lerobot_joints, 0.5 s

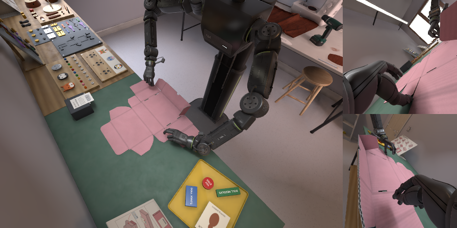R joints 58 68 -102 112 17 -9 52, 432 -195 829, 13 21 -97, 71 66 24, 0, tips 13 46 102, 22 41 104, 4 37 101, -8 35 51, -18 34 46. L joints 59 37 -112 52 36 53 36, 570 158 813, 32 -62 -72, -34 63 -70, 48, tips 14 -9 105, 20 -70 106, 5 -70 105, -8 -34 56, -18 -33 50. Torso joints 767. Base. Camera 846 465 1629, -38 -42 -83, -77 63 4
{"right_j1.pos": 57.9, "right_j2.pos": 67.7, "right_j3.pos": -102.0, "right_j4.pos": 111.8, "right_j5.pos": 16.7, "right_j6.pos": -9.4, "right_j7.pos": 51.5, "right_grip.pos": 0, "right_thumb_x.pos": 13.4, "right_thumb_y.pos": 46.5, "right_thumb_z.pos": 101.7, "right_index_x.pos": 21.6, "right_index_y.pos": 41.0, "right_index_z.pos": 104.3, "right_middle_x.pos": 4.3, "right_middle_y.pos": 36.8, "right_middle_z.pos": 100.6, "right_ring_x.pos": -8.4, "right_ring_y.pos": 35.0, "right_ring_z.pos": 50.7, "right_little_x.pos": -17.6, "right_little_y.pos": 34.0, "right_little_z.pos": 45.7, "left_j1.pos": 59.5, "left_j2.pos": 36.5, "left_j3.pos": -112.3, "left_j4.pos": 52.1, "left_j5.pos": 36.0, "left_j6.pos": 53.0, "left_j7.pos": 36.1, "left_grip.pos": 60, "left_thumb_x.pos": 13.7, "left_thumb_y.pos": -9.2, "left_thumb_z.pos": 104.9, "left_index_x.pos": 19.6, "left_index_y.pos": -69.7, "left_index_z.pos": 105.6, "left_middle_x.pos": 5.4, "left_middle_y.pos": -69.9, "left_middle_z.pos": 105.3, "left_ring_x.pos": -8.3, "left_ring_y.pos": -33.7, "left_ring_z.pos": 56.0, "left_little_x.pos": -17.8, "left_little_y.pos": -32.9, "left_little_z.pos": 50.1, "t1.pos": 766.6, "forward.pos": 0.0, "left.pos": 0.0, "turn_left.pos": 0.0}

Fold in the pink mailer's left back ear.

{"right_j1.pos": 30.4, "right_j2.pos": 73.6, "right_j3.pos": -78.1, "right_j4.pos": 112.2, "right_j5.pos": -4.2, "right_j6.pos": -9.4, "right_j7.pos": 63.9, "right_grip.pos": 0, "right_thumb_x.pos": 12.2, "right_thumb_y.pos": 38.7, "right_thumb_z.pos": 103.6, "right_index_x.pos": 22.7, "right_index_y.pos": 40.0, "right_index_z.pos": 104.6, "right_middle_x.pos": 3.3, "right_middle_y.pos": 41.7, "right_middle_z.pos": 103.6, "right_ring_x.pos": -8.5, "right_ring_y.pos": 35.1, "right_ring_z.pos": 50.9, "right_little_x.pos": -17.4, "right_little_y.pos": 33.4, "right_little_z.pos": 45.6, "left_j1.pos": 59.0, "left_j2.pos": 32.8, "left_j3.pos": -111.7, "left_j4.pos": 43.5, "left_j5.pos": 35.7, "left_j6.pos": 57.7, "left_j7.pos": 39.7, "left_grip.pos": 63, "left_thumb_x.pos": 13.2, "left_thumb_y.pos": -8.0, "left_thumb_z.pos": 104.8, "left_index_x.pos": 19.6, "left_index_y.pos": -70.2, "left_index_z.pos": 105.6, "left_middle_x.pos": 5.4, "left_middle_y.pos": -70.0, "left_middle_z.pos": 105.3, "left_ring_x.pos": -8.4, "left_ring_y.pos": -34.4, "left_ring_z.pos": 55.8, "left_little_x.pos": -17.2, "left_little_y.pos": -32.4, "left_little_z.pos": 49.7, "t1.pos": 766.6, "forward.pos": 0.2, "left.pos": 0.0, "turn_left.pos": 0.0}
